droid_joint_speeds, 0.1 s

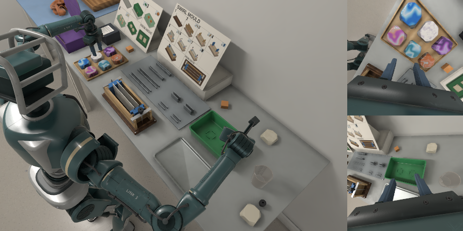R joints 126 91 -110 89 -70 69 -17, 476 -503 272, 59 31 -74, 30 -94 -16, 50. L joints 94 58 -94 73 -88 90 120, 525 422 145, 0 -1 -100, 96 26 0, 45. Torso joints 415. Base. Camera -71 -669 1087, 46 39 -80, 66 -75 1

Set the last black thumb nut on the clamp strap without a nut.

[-0.19, -0.02, 0.05, -0.50, -0.28, 0.09, -0.09, 0.54, 0.00, 0.00, 0.00, 0.01, 0.00, 0.00, 0.01, 0.59, 0.000, 0.000, 0.000, 0.00]
